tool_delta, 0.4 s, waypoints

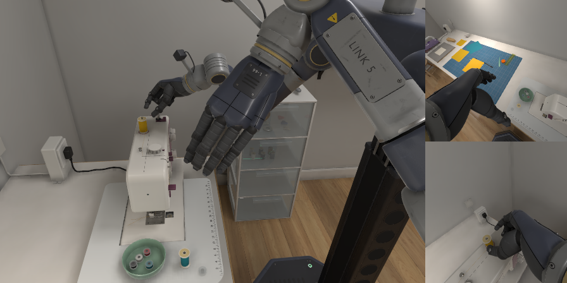R -181 419 821, -61 69 -38, -53 0 85, 26, tips 15 18 125, 15 75 125, 6 44 74, -10 40 66, -21 39 60. L 5 252 404, -25 91 34, 52 -17 84, 96, tips 15 12 123, 21 -106 124, 4 -106 125, -13 -107 122, -28 -104 102. Camera 770, 1 55 84, 100 -1 0

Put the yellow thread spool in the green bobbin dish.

R496500542499500501501t500500500i500500500m500500500r500500499l501500500
